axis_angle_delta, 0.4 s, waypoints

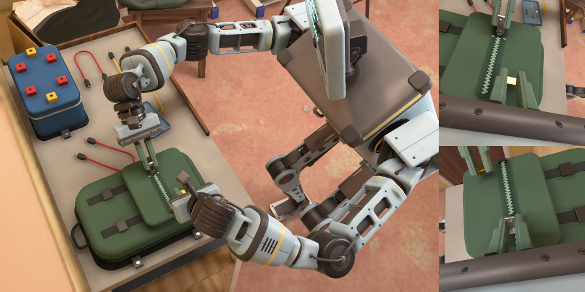R 673 -64 131, -1 67 -74, 100 1 0, 11. L 636 48 135, 0 -76 -66, -100 0 0, 15. Base. Camera 881 568 1173, -31 -47 -82, -88 48 6

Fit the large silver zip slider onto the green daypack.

right position: 0.1 0.5 0.0; rotation: 0.99 -0.10 0.01 1.6; gripper: 0.0
left position: 0.0 0.0 0.0; gripper: 0.0
base: 0.0 0.0 0.0
